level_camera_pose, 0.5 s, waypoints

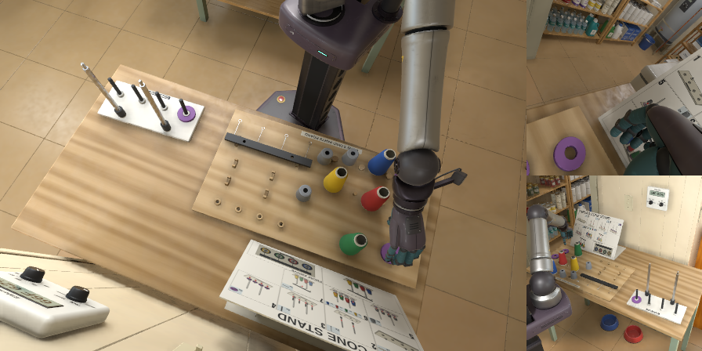R 344 738 102, 1 100 -1, 18 -1 -98, 69, tips 15 5 124, 21 89 126, 4 88 126, -12 89 121, -27 89 109. Base. Camera 871, 2 94 34, 100 -2 0
R586685276501600499518499402069t500500500i500500500m500500500r500500500l500500500 B500500500

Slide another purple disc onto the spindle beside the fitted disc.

R595704270500600498517498401068t499500500m500501500r500500501l500502500
